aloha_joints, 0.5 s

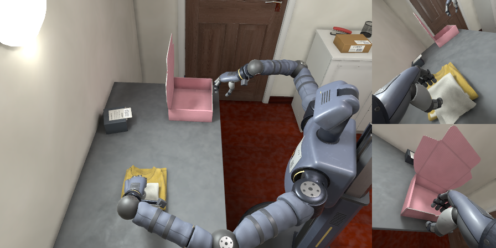R joints 91 70 -69 122 65 -78 51, 524 -287 965, 17 0 -98, 98 1 17, 39, tips 15 20 124, 21 74 125, 4 74 125, -13 75 122, -28 76 109. L joints 83 53 -69 54 125 -78 -68, 637 355 901, 11 -24 -97, -39 88 -26, 43, tips 15 -19 124, 21 -77 125, 4 -77 125, -13 -79 122, -27 -80 110. Torso joints 532. Base. Camera 255 853 1879, 27 -66 -70, -92 -39 1
[1.447, 0.925, -1.202, 0.949, 2.183, -1.364, -1.179, 0.45, 0.015, -0.019, 0.124, 0.021, -0.077, 0.125, 0.004, -0.077, 0.125, -0.013, -0.079, 0.122, -0.027, -0.080, 0.110, 1.582, 1.227, -1.210, 2.134, 1.137, -1.361, 0.897, 0.41, 0.015, 0.020, 0.124, 0.021, 0.074, 0.125, 0.004, 0.074, 0.125, -0.013, 0.075, 0.122, -0.028, 0.076, 0.109, 0.532, 0.000, 0.000, 0.000]

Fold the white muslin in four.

[1.566, 0.733, -1.341, 0.898, 1.930, -1.407, -1.002, 0.49, 0.015, -0.017, 0.124, 0.021, -0.078, 0.125, 0.003, -0.078, 0.125, -0.013, -0.078, 0.122, -0.027, -0.081, 0.110, 1.583, 1.227, -1.210, 2.135, 1.137, -1.361, 0.898, 0.41, 0.015, 0.020, 0.124, 0.021, 0.073, 0.125, 0.004, 0.073, 0.125, -0.013, 0.075, 0.122, -0.028, 0.076, 0.109, 0.532, 0.000, 0.000, 0.000]
